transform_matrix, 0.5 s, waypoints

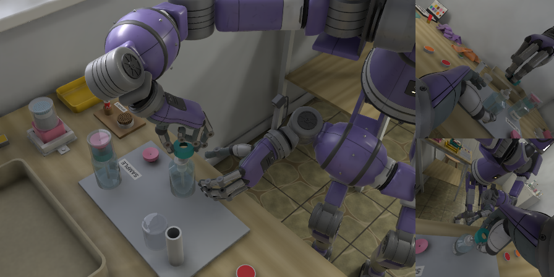R 444 -378 160, 1 0 -100, -67 74 -1, 32, tips 15 23 124, 24 69 126, 6 70 125, -10 42 57. L 413 -340 78, 32 -90 -30, -94 -34 0, 68, tips 15 -5 125, 21 -88 125, 4 -89 125, -12 -89 122. Base. Camera 959 -62 769, -63 -32 -70, -45 89 0
right matrix: -0.744 -0.669 0.012 0.444 -0.669 0.744 -0.004 -0.378 -0.006 -0.011 -1.000 0.160; gripper: 0.032; thumb: 0.015 0.023 0.124; index: 0.024 0.069 0.126; middle: 0.006 0.070 0.125; ring: -0.010 0.042 0.057
left matrix: 0.099 -0.941 0.323 0.413 -0.288 -0.337 -0.896 -0.340 0.953 -0.004 -0.304 0.078; gripper: 0.068; thumb: 0.015 -0.005 0.125; index: 0.021 -0.088 0.125; middle: 0.004 -0.089 0.125; ring: -0.012 -0.089 0.122
base: 0.000 0.000 0.000

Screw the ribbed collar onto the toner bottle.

right matrix: -0.710 -0.705 0.005 0.434 -0.705 0.710 0.000 -0.391 -0.004 -0.004 -1.000 0.151; gripper: 0.017; thumb: 0.017 0.046 0.117; index: 0.022 0.057 0.122; middle: 0.006 0.059 0.121
left matrix: 0.110 -0.941 0.321 0.418 -0.290 -0.339 -0.895 -0.345 0.951 0.005 -0.310 0.075; middle: 0.003 -0.088 0.125
